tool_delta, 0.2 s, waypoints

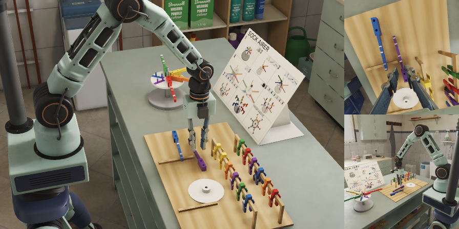R 92 1052 1398, 1 100 -6, 96 1 27, 23. Base. Camera 1980, 0 55 83, 100 0 0

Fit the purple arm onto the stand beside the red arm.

R500502519500500500500 B500500500
